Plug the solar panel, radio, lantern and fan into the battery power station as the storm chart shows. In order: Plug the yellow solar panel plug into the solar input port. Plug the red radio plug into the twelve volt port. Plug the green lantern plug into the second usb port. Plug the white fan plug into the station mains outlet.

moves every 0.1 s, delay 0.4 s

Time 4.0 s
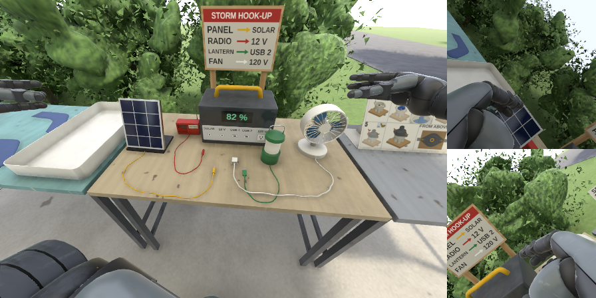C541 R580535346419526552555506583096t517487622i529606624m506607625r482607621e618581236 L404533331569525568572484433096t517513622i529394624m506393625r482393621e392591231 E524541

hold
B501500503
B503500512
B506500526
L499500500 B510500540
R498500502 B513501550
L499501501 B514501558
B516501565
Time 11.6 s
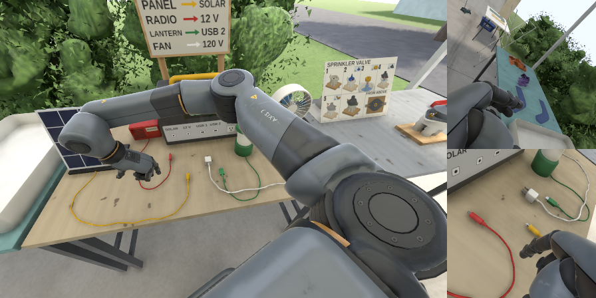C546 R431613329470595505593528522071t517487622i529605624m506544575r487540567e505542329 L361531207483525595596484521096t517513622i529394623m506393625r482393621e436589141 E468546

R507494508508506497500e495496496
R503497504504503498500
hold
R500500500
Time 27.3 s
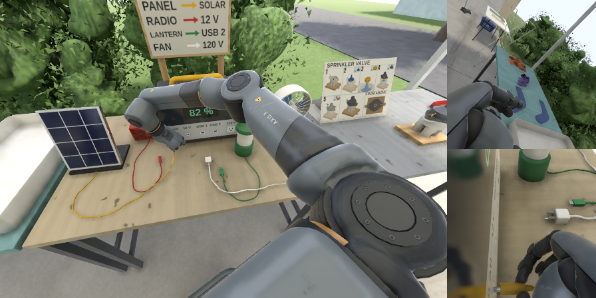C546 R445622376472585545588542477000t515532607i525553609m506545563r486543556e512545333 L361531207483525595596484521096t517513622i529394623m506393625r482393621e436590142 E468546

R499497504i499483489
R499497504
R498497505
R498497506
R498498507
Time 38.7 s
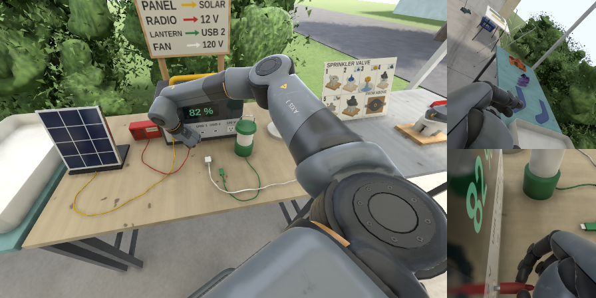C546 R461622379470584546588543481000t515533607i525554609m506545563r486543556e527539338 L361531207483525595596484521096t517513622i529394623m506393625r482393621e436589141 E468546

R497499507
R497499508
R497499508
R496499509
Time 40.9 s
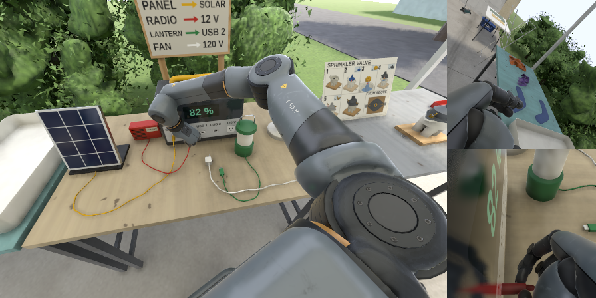C546 R461621381470583546588543481000t513534607i525554610m506545563r486543556e527539337 L361531207483525595596484521096t517513622i529394623m506393625r482393621e436589141 E468546

Rt501497500i500504500m500500504r500500504
Rt500499500
Rt500501500
hold
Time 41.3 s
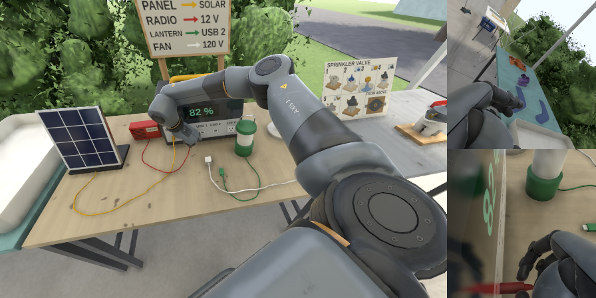C546 R461621381470584546588543481005t517530607i525561608m506544571r487541563e527539337 L361531207483525595596484521096t517513622i529394623m506393625r482393621e436589141 E468546

hold
R503496489t499495500i500504500
R507492477
R513490471500499497500
R519491468501498494500
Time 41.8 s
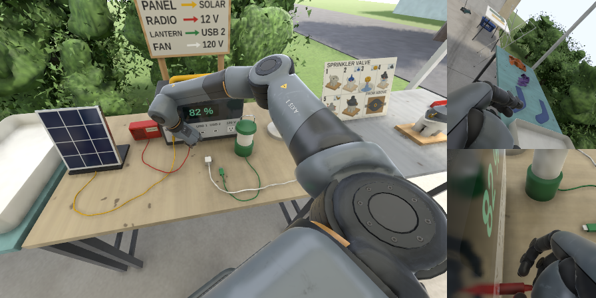C546 R461621381470583546588543481009t518528607i526565608m506544575r487541567e527539337 L361531207483525595596484521096t517513622i529394623m506393625r482393621e436589141 E468546

R526494466501498493500
R530496465500497492500
R532498463500497492500
R531499464501498492500e511489498
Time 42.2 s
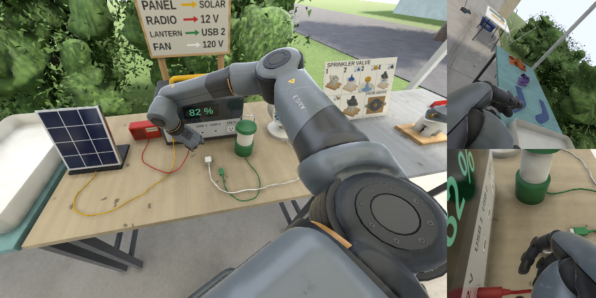C546 R464618372470584546589542482016t517524607i526568608m506544575r487541567e532535337 L361531207483525595596484521096t517513622i529394623m506393625r482393621e436589141 E468546

R528502468501498492500e506492498
R523505473500497492500e502497499
R521508476500497491500e498500500
R519508478500498492500
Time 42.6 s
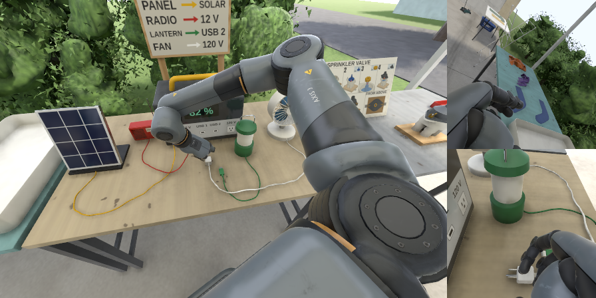C546 R477616357477586546594532486016t517523607i526569608m506544575r487541567e539530337 L361531207483525595596484521096t517513622i529394623m506393625r482393621e436589141 E468546

R519509478500498492500
R518510479501497492500
R515509482501497492500
R510507487500498493500
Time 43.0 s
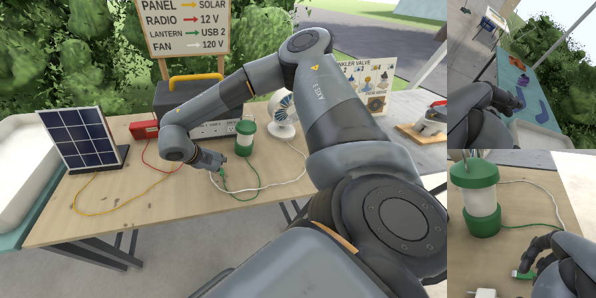C546 R488618344485587546597521491016t517523607i526569608m506544575r487541567e540528336 L361531207483525595596484521096t517513622i529394623m506393625r482393621e436589141 E468546

R505504493500499496500
hold
hold
hold
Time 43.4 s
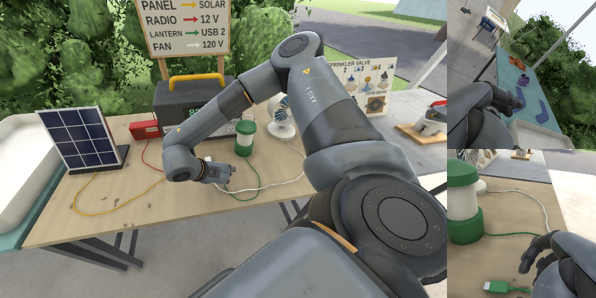C546 R496622335493588547599510495016t517523607i526569608m506544575r487541567e537530337 L361531207483525595596484521096t517513622i529394623m506393625r482393621e436589141 E468546

R502507508
R503515515
R503519517500499500500
R503518516
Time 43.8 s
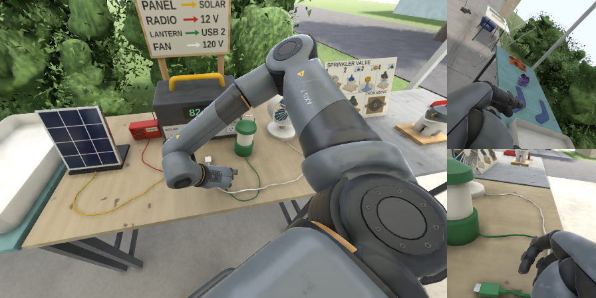C546 R497623333496588547600506496016t517523607i526569608m506544575r487541567e536531337 L361531207483525595596484521096t517513622i529394623m506393625r482393621e436589141 E468546

R502515511
R501512506
R500510504
R500509502
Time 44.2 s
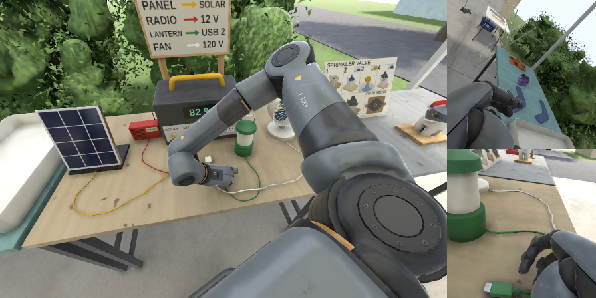C546 R498629339496588547600506497016t517523607i526569608m506544575r487541567e536533337 L361531207483525595596484521096t517513622i529394623m506393625r482393621e436589141 E468546

R500506501
Rt500500501
hold
Rr500499499
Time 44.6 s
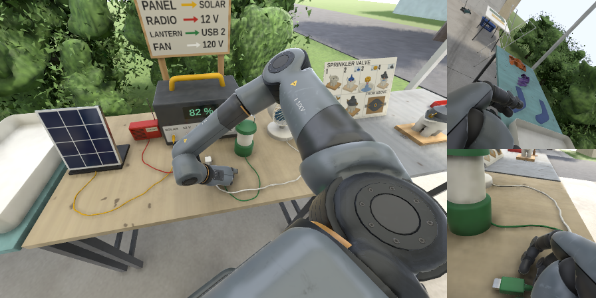C546 R499635342496588547600506497016t517523607i526569608m506544575r487541567e536537338 L361531207483525595596484521096t517513622i529394623m506393625r482393621e436589141 E468546

Rt499502501i500498500
Rt499504501i499496501
hold
Rt499504501i499495500
Ri499495500r500500501
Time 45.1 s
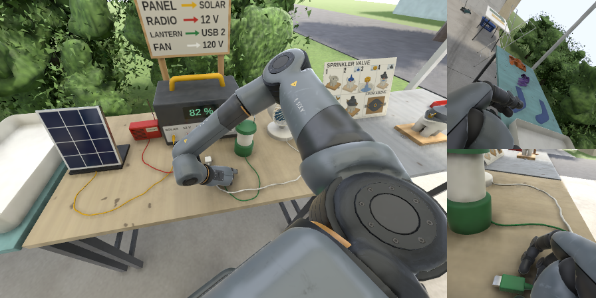C546 R498635342495588547600507497016t518524607i526569608m506544575r487541567e536537339 L361531207483525595596484521096t517513622i529394623m506393625r482393621e436590142 E468546

Ri499495500
Rt499504501i499495500
Ri499495500
Rt499504501i500495500
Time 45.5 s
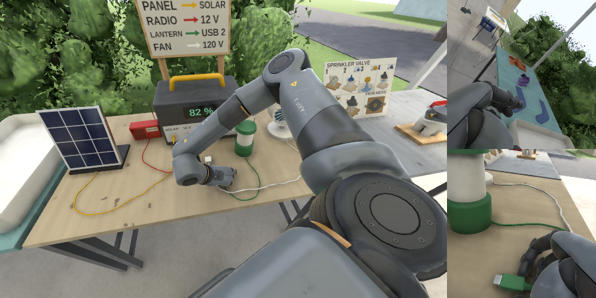C546 R498635343495588547600507497012t518525607i526564609m506544575r487540566e536537339 L362531207483525595596484521096t517513622i529394623m506393625r482393621e436590142 E468546

Rt499503499i500497498r500500499
Rt500510497i499491494m500500497r500500498
Rt501517494i499485490r500500497
R503502502t501518493i499483489m500500497r500500497
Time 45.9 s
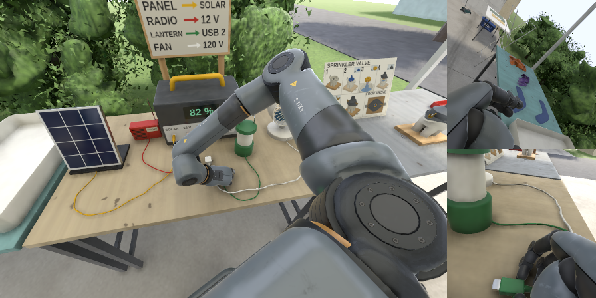C546 R498635343495588547600507497007t518527607i525559609m506544575r487540567e536537339 L362531207483525595596484521096t517513622i529394623m506393625r482393621e436589142 E468546

R502494503m500500497r500500497
R501485506m500500497r500500497
R499481514501501500500t502516493i499484490m500500497r500500497
R497482522502502500500t501511495i499488493m500500497r500500497
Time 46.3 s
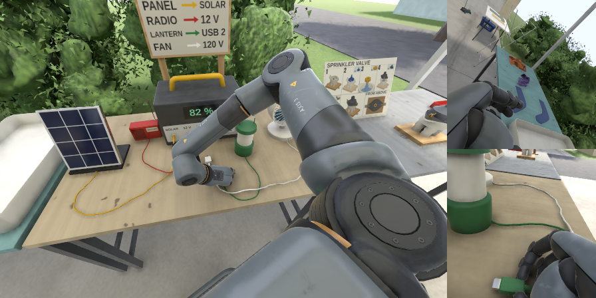C546 R498635343495588547600507497005t519529607i525558609m506544573r487540565e536537339 L362531207483525595596484521096t517513622i529394623m506393625r482393621e436589142 E468546

R496487531503502500500t501508497i499491495m500500497r500500497
R495491537m500500497
R495492539502501501500m500500497r500501498
R495492538503501501500e498496499
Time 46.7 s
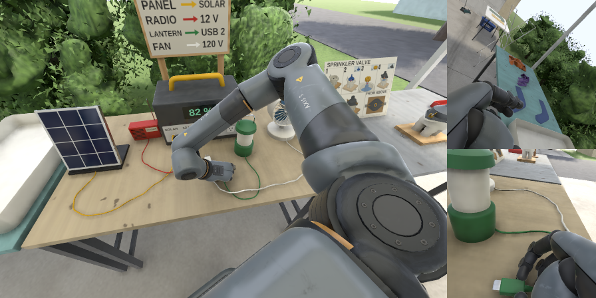C546 R498629345496588547600507497005t517529607i525558609m506544569r487540561e538534338 L361531207483525595596484521096t517513622i529394624m506393625r482393621e436589141 E468546

R495492538503501501500t502509496i499490494m500501498r500501499
R495493536503501501500r500501499
R496494532503502501500t502511495i499488493r500501499
R497496525t501510496i499489494r500501499
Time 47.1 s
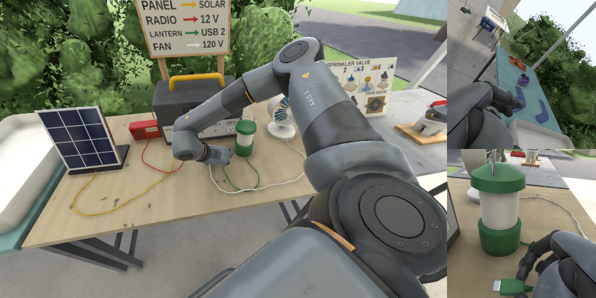C546 R496625360496586550600507494005t517529608i525558610m506544565r487540558e540532337 L361531207483525595596484521096t517513622i529394623m506393625r482393621e436589141 E468546

R498498514t501509496i499490494r500501499
R499499504501500500500t501508497i499490495
R500499500t502508497
hold
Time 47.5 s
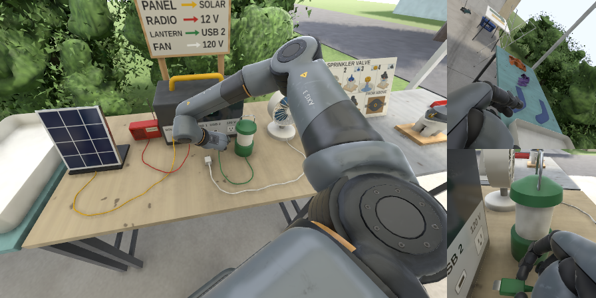C546 R494622376497584554599509492005t517529607i525558610m506545564r487542557e538532337 L361531207483525595596484521096t517513622i529394623m506393625r482393621e436589141 E468546

hold
R499500505499501500500
R498500508497502500500
R499500506
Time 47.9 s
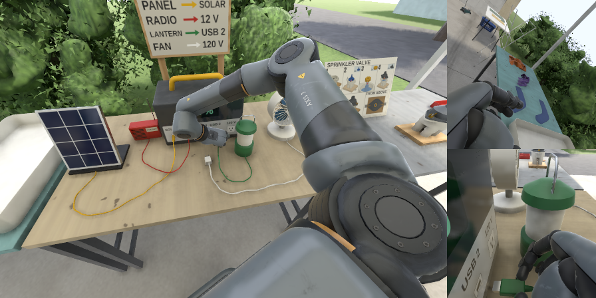C546 R494621380497584555599509492005t517529608i525558610m506545564r486543556e537532337 L361531207483525595596484521096t517513622i529394623m506393625r482393621e436589141 E468546

hold
R500499500
hold
hold
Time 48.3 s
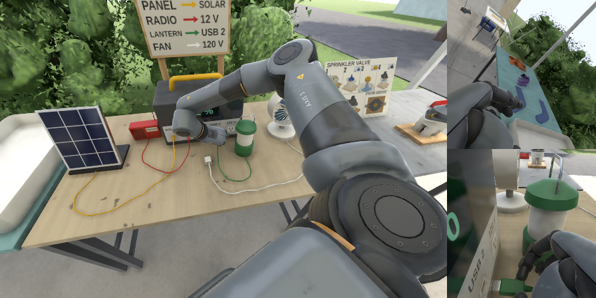C546 R493621382498585553599509490005t517529608i525558610m506545564r486543556e537533338 L361531207483525595596484521096t517513622i529394623m506393625r482393621e436589141 E468546

hold
R500500503500499500500
R499500506500498500500
R499500506
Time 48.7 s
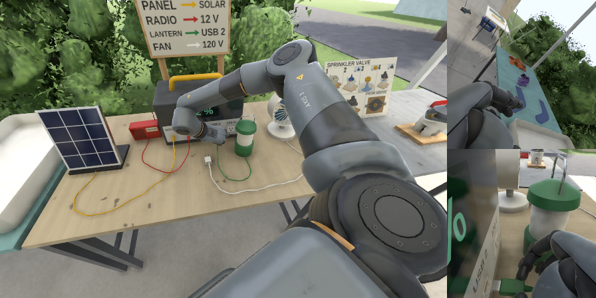C546 R493621382498585552599509490005t517529608i525558610m506545564r486543556e537533338 L361531207483525595596484521096t517513622i529394623m506393625r482393621e436589141 E468546

R499500504500499500500
R499500503
R500500502
R500500502t502509497i499490494
Rt502511496i499488493
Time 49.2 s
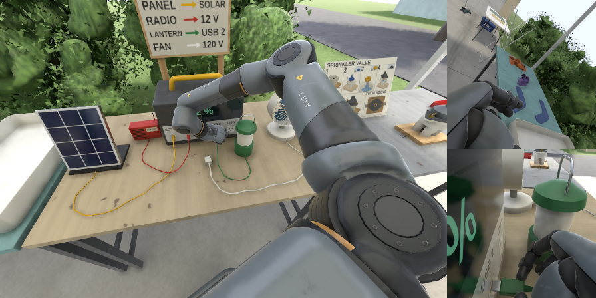C546 R493621384497585552599509492005t517529608i525558610m506545564r486543556e537533338 L361531207483525595596484521096t517513622i529394623m506393625r482393621e436589141 E468546

Rt502513495i499486492
Rt503514494i499485490
Rt503517492i498483488
R500500502t504518492i499482488
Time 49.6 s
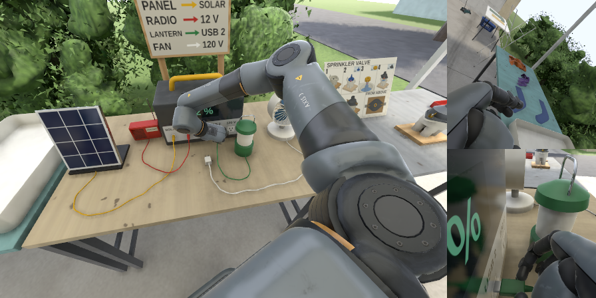C546 R493621385497585552599509492005t517529608i525558610m506545564r486543556e536533338 L361531207483525595596484521096t517513622i529394623m506393625r482393621e436589141 E468546

R499499503500500499500
R499499504500500498500
R499499505501500498500
R499499505501500498500
R499499506
